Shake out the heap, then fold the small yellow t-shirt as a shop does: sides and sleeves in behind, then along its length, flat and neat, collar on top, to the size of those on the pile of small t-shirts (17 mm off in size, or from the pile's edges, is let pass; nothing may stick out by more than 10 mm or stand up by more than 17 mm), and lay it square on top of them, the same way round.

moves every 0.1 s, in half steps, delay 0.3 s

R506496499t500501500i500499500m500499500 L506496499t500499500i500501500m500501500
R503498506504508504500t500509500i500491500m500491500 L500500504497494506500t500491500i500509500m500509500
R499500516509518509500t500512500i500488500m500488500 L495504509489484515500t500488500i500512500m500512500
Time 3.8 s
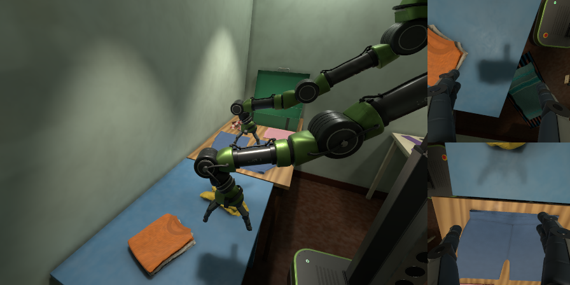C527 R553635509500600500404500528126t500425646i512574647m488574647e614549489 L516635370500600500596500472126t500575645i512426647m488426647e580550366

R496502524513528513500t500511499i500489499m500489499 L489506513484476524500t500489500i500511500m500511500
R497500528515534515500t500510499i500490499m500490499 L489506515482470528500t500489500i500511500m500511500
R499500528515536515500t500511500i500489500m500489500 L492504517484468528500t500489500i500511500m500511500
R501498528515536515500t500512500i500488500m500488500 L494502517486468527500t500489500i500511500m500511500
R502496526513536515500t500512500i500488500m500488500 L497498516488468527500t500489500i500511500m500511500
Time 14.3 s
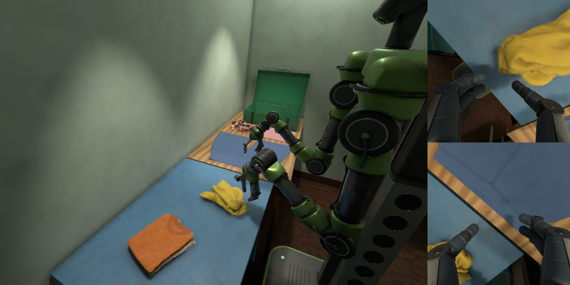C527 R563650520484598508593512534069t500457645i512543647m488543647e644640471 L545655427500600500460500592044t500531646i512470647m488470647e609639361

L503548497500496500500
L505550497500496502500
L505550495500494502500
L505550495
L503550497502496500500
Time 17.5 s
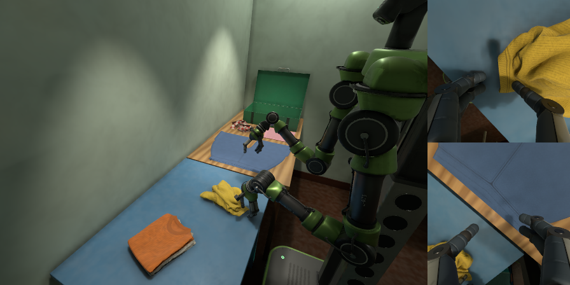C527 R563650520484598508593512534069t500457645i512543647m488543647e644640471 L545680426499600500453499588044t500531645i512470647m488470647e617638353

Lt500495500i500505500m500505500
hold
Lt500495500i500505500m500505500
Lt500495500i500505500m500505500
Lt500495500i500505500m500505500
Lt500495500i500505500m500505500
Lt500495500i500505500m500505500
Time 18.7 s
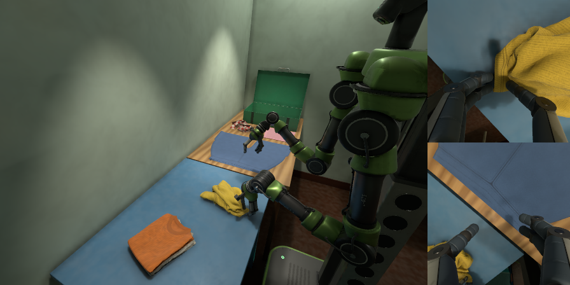C527 R563650520484598508593512534069t500457645i512543647m488543647e644640471 L545680426500600500453500588021t500520645i512483647m488483647e617638353

L502504500t500495500i500505500m500505500
Lt500495500i500505500m500506500
Lt500494500i500505500m500506500
Lt500494500i500505500m500506500
Lt500499500i500505500m500507499
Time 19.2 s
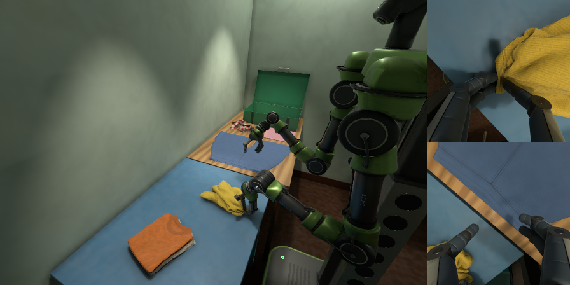C527 R563650520484598508593512534069t500457645i512543647m488543647e644640471 L545680426499600500453499588009t500514646i512490647m488488647e617638353

L503506497i500505500m500507499
Li500506500m500507499
L501504498t500488495i500507496m500508496
L501504498t500477489i500514491m500515491
Lt500470483i500520488m500520488
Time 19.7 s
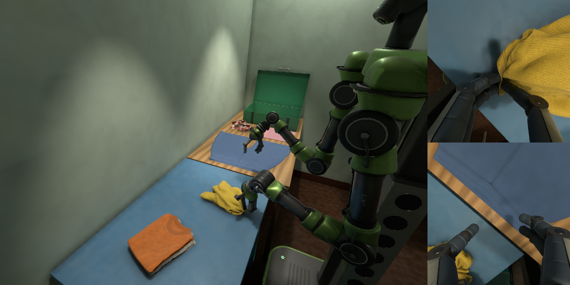C527 R563650520484598507593512534069t500457645i512543647m488543647e644640471 L545680426499600500453499588000t500512646i512495647m488495647e617638353

Lt500473484i500519489
hold
L502504500
hold
L502504500
L501504498
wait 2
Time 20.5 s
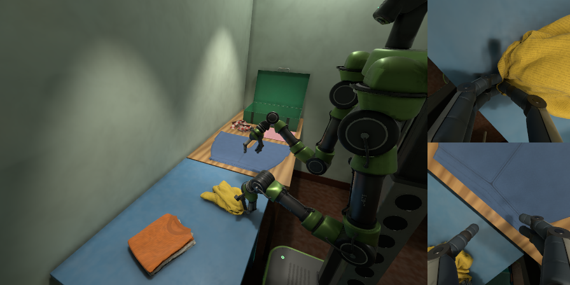C527 R563650520484598508593512534069t500457645i512543647m488543647e644640471 L545680426499600500453499588000t500507644i512498646m488498646e617638353

hold
L502506500
hold
hold
L503504497
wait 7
L498484500
L497466503500502498500
L491450504500504498500t500476485
L487444507
L485440508500504500500
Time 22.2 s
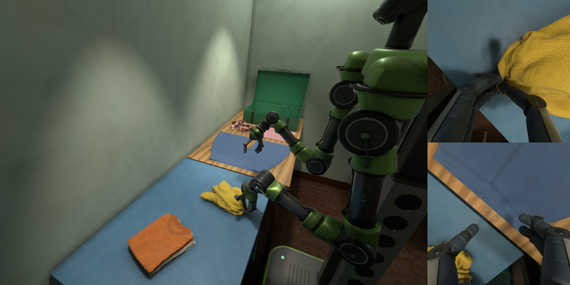C527 R563650520484598508593512534069t500457645i512543647m488543647e644640471 L545679426500600500453500588000t500506644i512498646m488498646e617638353

L484438508
L482436509498504500500
L478434512
L474432513503504505500
L472430513509502510500
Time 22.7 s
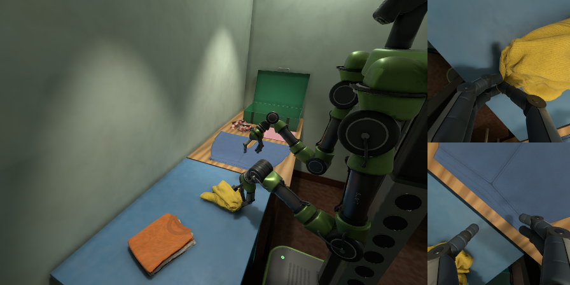C527 R563650520484598508593512534069t500457645i512543647m488543647e644640471 L542668428500600500456500590000t500506644i512498645m488498646e612639358

L467428515512502514500
L461424518512502516500
L454422522512504516500
L451420525512504516500
L447418526512504516500
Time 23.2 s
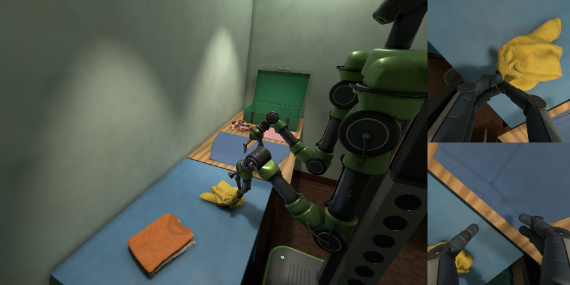C527 R563650520484598508593512534069t500457645i512543647m488543647e644640471 L535652431494600505458494590000t500505643i512498645m488498646e605640364

L445418526515504517500
L447416526515504517500
L447416526515502517500
L450414523512502516500
L452416522512502516500
